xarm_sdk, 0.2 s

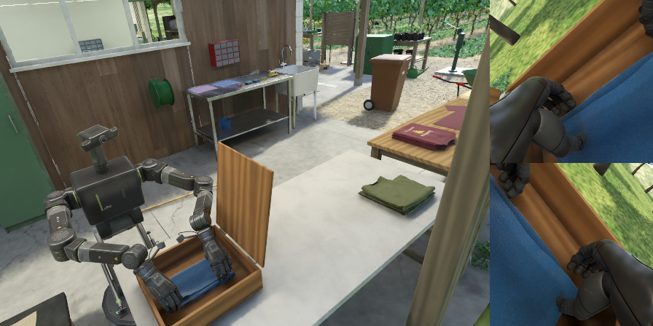R 723 9 49, 6 2 -100, 93 37 7, 45, tips 15 17 124, 21 77 125, 4 77 125, -13 77 122, -27 79 109. L 719 206 47, 6 0 -100, -100 7 -6, 45, tips 15 -16 124, 21 -76 126, 4 -77 125, -13 -77 122, -28 -79 109. Base. Camera 1502 -128 982, -73 49 -47, 59 80 -9
right.set_servo_cartesian([722.9, 9.3, 48.7, 176.3, 0.3, 111.5])
right.set_gripper_position(398)
right.move_thumb(14.9, 16.7, 124.1)
right.move_index(20.8, 76.6, 125.0)
right.move_middle(3.9, 76.8, 125.4)
right.move_ring(-12.7, 77.0, 121.6)
right.move_little(-27.3, 79.4, 109.0)
left.set_servo_cartesian([719.3, 206.2, 47.5, -176.3, 0.1, -93.8])
left.set_gripper_position(400)
left.move_thumb(14.8, -16.4, 123.9)
left.move_index(20.9, -76.5, 125.7)
left.move_middle(4.1, -76.8, 125.1)
left.move_ring(-12.9, -77.2, 122.0)
left.move_little(-28.0, -79.4, 109.0)
base.move(0.0, 0.0, 0.0)

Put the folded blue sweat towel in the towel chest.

right.set_servo_cartesian([727.6, 11.2, 48.4, 174.8, 0.0, 111.5])
right.set_gripper_position(397)
right.move_thumb(14.8, 17.1, 124.0)
right.move_index(20.8, 76.4, 125.0)
right.move_middle(4.3, 77.0, 124.8)
right.move_ring(-12.7, 77.1, 121.5)
right.move_little(-27.2, 79.4, 109.0)
left.set_servo_cartesian([724.2, 205.7, 46.9, -174.8, 0.0, -93.8])
left.set_gripper_position(401)
left.move_thumb(14.8, -16.6, 123.9)
left.move_index(20.9, -76.4, 125.8)
left.move_ring(-12.6, -76.6, 121.4)
left.move_little(-28.0, -79.5, 109.0)
base.move(0.0, 0.1, 0.0)
